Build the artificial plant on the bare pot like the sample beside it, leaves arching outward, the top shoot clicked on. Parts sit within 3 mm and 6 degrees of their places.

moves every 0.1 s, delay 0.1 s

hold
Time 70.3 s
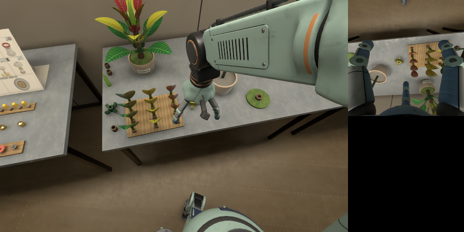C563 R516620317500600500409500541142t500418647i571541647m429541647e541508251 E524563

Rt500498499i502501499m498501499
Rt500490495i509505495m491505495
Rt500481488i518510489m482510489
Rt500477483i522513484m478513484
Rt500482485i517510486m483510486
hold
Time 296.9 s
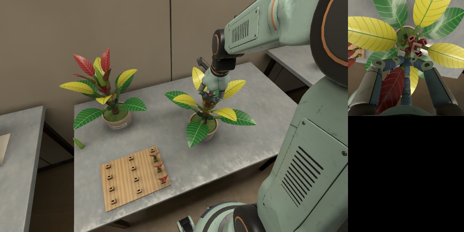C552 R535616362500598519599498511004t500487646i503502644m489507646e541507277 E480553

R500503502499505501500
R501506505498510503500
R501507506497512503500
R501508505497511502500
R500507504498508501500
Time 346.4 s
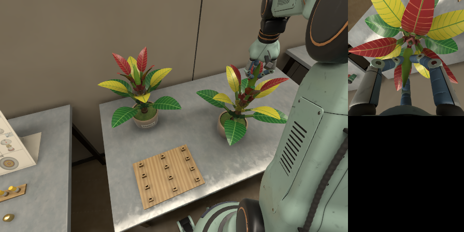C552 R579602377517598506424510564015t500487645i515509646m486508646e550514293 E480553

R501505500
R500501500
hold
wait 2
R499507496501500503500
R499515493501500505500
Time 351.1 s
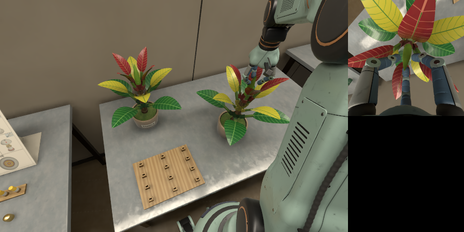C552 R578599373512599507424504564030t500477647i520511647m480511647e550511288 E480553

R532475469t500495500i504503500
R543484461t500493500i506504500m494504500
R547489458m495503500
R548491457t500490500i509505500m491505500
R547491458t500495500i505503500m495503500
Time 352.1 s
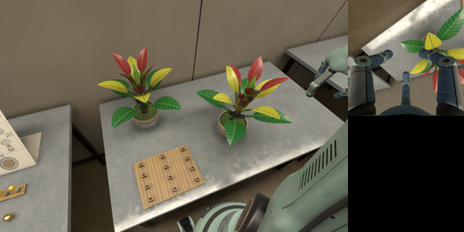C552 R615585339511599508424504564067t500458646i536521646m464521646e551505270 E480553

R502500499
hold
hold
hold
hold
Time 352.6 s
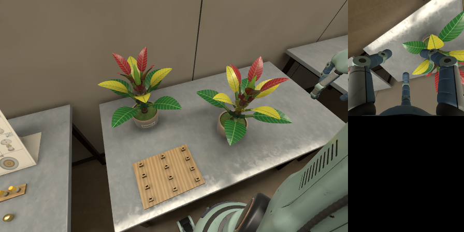C552 R616585338511599507424504564070t500457646i537521646m463521646e552505270 E480553

hold
hold
hold
hold
hold
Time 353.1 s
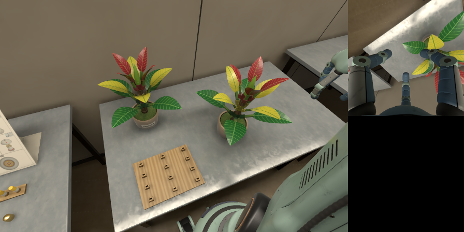C552 R616585338512599507424504564070t500457646i537521646m463521646e552505270 E480553

done
